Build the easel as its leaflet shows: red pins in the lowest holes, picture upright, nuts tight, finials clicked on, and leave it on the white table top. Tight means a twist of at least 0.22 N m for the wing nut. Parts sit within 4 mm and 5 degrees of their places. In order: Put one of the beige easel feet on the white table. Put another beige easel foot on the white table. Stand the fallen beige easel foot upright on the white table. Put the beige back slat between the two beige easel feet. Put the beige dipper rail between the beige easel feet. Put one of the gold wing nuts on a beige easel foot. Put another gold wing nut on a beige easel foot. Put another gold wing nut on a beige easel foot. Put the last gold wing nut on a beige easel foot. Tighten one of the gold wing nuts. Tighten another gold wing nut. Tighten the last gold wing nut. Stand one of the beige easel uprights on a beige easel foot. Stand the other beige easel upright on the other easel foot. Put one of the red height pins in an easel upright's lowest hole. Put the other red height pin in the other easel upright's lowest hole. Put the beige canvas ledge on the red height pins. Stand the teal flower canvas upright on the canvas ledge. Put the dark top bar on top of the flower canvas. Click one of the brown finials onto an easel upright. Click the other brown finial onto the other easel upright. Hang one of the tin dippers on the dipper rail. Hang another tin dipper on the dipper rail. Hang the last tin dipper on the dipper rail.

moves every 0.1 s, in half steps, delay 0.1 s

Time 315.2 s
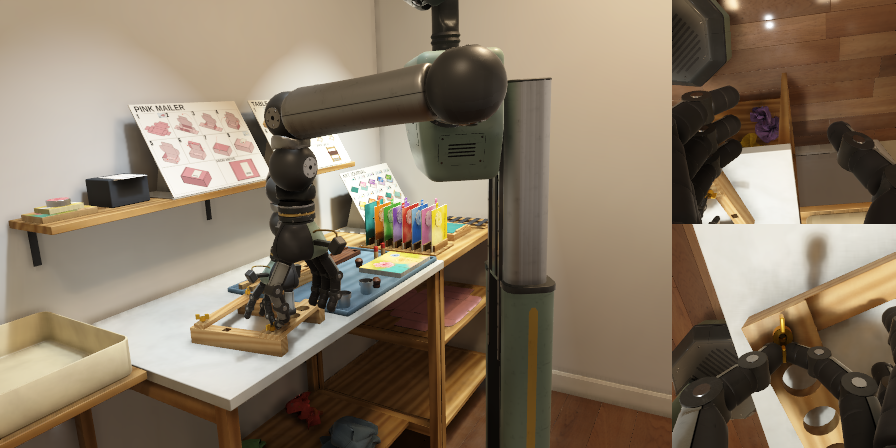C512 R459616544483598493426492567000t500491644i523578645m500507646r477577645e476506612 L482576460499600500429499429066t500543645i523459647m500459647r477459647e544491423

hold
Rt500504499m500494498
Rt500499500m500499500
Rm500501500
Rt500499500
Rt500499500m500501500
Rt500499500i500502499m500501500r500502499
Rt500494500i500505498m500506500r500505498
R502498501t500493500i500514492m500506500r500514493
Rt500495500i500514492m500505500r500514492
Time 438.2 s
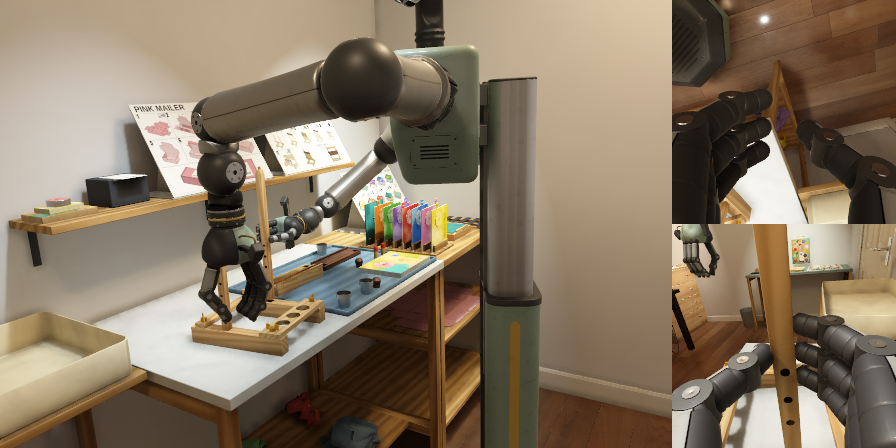C512 R449581604459499409409501541012t500484644i523514646m500514647r477515646e542532690 L454576460499600501419500442018t500519645i523482647m500483646r477482647e510488416

R503510500
R503510500
R503510500
R503510500
R503510500
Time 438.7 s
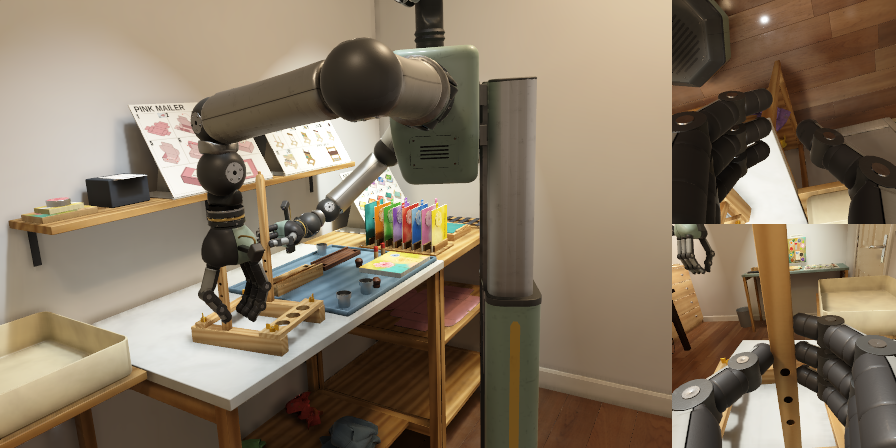C512 R449584604457499410410501543012t500484644i523514646m500514647r477515646e542534689 L454576460499600501419500442018t500519645i523482647m500483646r477482647e510488417

R502510501
R502508501
R503508500
R503510500
R503510500
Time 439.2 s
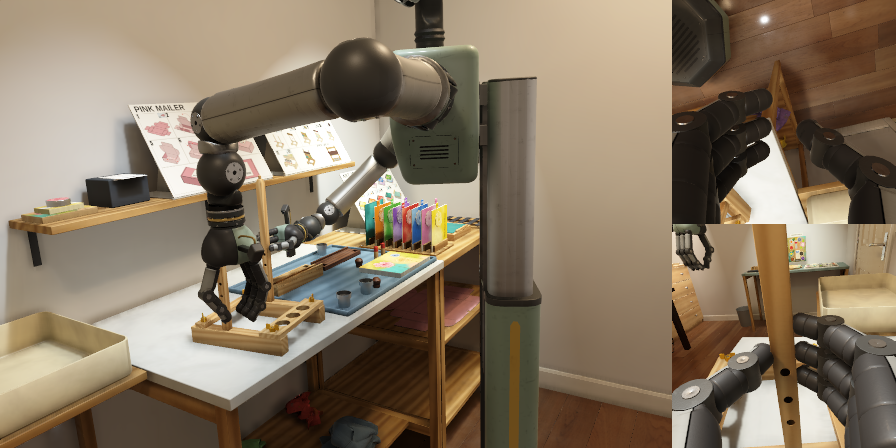C512 R449587604457499410410501543012t500484644i523514646m500514647r477515646e541536688 L454576460499600501419500442018t500519645i523482647m500483646r477482647e510488417

R502510501
R502510501
R503510500
R503510500
R502508501
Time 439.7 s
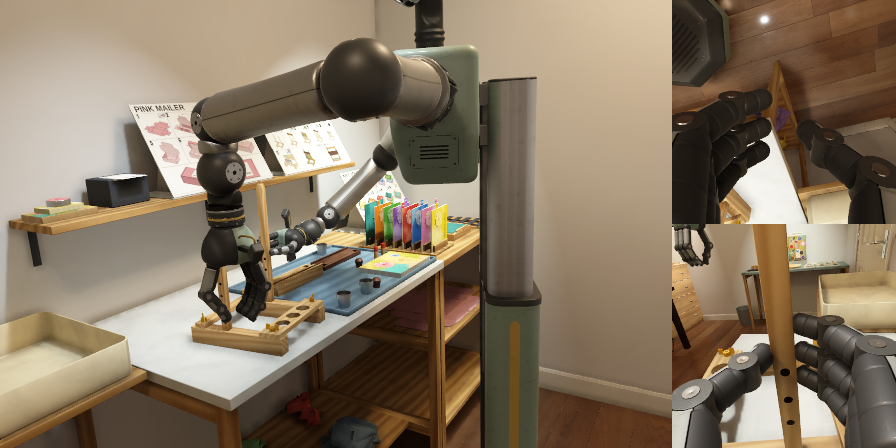C512 R449591604457499410410501543012t500484644i523514646m500514647r477515646e541538687 L454576460499600501419500442018t500519645i523482647m500483646r477482647e510488417

hold
R503500500
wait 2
Rt500510497i500494498m500493498r500494498
Rt500499500i500499500m500499500r500499500
Ri500501500m500501500r500501500
hold
Rt500500499i500501500m500501500r500501500
